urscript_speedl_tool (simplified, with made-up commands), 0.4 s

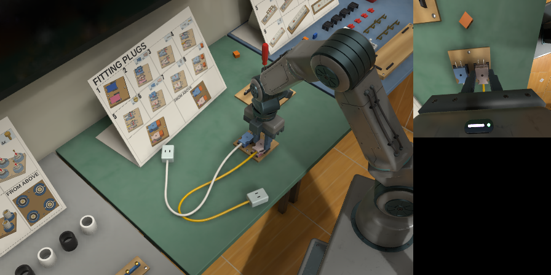R 134 1128 944, 0 100 0, 71 0 -70, 29. Base. Camera 1932, -2 76 65, 100 2 0

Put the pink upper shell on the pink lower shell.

speedl(in_tool([0.000, -0.001, 0.021, 0.02, 0.01, 0.00]), a=5)
rq_move(255)
set_base([0.000, 0.000, 0.000])
